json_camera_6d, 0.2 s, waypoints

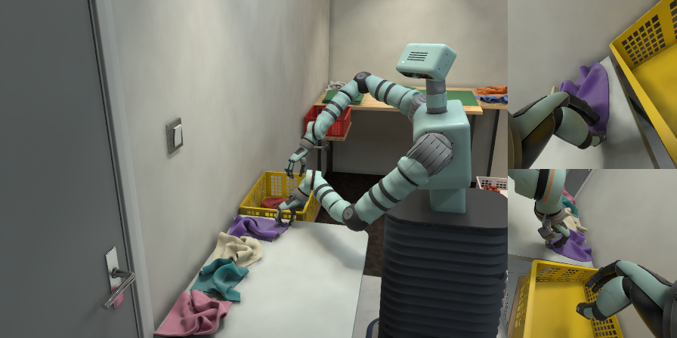R 175 25 2013, -1 94 34, -89 14 -44, 29, tips 12 19 105, 18 60 105, 3 60 105. L 123 208 1875, 1 93 36, 99 -6 12, 18, tips 12 -24 104, 18 -54 105, 3 -54 105. Base. Camera 997, -3 -93 -36
{"right": {"position": [0.175, 0.025, 2.013], "rotation": [0.461, 0.304, -0.834, -0.887, 0.144, -0.438], "gripper": 0.029, "thumb": [0.012, 0.019, 0.105], "index": [0.018, 0.060, 0.105], "middle": [0.003, 0.060, 0.105]}, "left": {"position": [0.123, 0.208, 1.875], "rotation": [-0.132, -0.360, 0.924, 0.991, -0.059, 0.119], "gripper": 0.018, "thumb": [0.012, -0.024, 0.104], "index": [0.018, -0.054, 0.105], "middle": [0.003, -0.054, 0.105]}, "base": [0.000, 0.000, 0.000]}

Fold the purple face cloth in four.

{"right": {"position": [0.175, 0.025, 2.013], "rotation": [0.461, 0.303, -0.834, -0.887, 0.144, -0.438], "gripper": 0.029, "thumb": [0.012, 0.019, 0.104], "index": [0.018, 0.061, 0.105], "middle": [0.003, 0.060, 0.105]}, "left": {"position": [0.124, 0.212, 1.876], "rotation": [-0.132, -0.358, 0.924, 0.991, -0.061, 0.118], "gripper": 0.010, "thumb": [0.013, -0.028, 0.104], "index": [0.018, -0.048, 0.105], "middle": [0.003, -0.050, 0.106]}, "base": [0.000, 0.000, 0.000]}
